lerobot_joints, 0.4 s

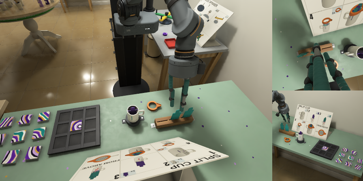R joints 10 -26 44 80 -21 41 -17, 746 96 970, 37 0 -93, 47 -86 19, 37. Torso joints 787. Camera 1018 -137 1427, -63 12 -76, 19 98 0
{"j1.pos": 10.0, "j2.pos": -26.4, "j3.pos": 44.4, "j4.pos": 79.5, "j5.pos": -21.3, "j6.pos": 41.4, "j7.pos": -16.9, "grip.pos": 29, "t1.pos": 786.7}

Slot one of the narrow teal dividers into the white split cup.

{"j1.pos": 9.0, "j2.pos": -26.7, "j3.pos": 50.4, "j4.pos": 79.9, "j5.pos": -21.9, "j6.pos": 33.7, "j7.pos": -10.5, "grip.pos": 29, "t1.pos": 786.8}
